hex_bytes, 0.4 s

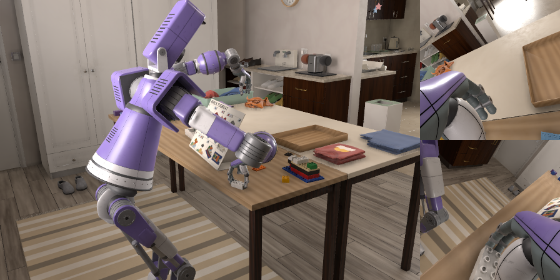R 104 676 1524, 0 100 0, -73 0 68, 58, tips 15 11 124, 24 84 125, 6 84 125, -10 40 63. L 177 383 2066, 0 100 0, -56 0 -83, 43, tips 15 -17 124, 24 -75 125, 6 -75 125, -10 -40 66. Base. Camera 1498, -1 30 95, 100 3 0

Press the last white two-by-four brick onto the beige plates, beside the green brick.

7A87CF60E8007FF8FF8F07F47CD80E80A8087FC7FF8098048008077CD8008008008008008008C0800800800800800800800800800800800800800800800
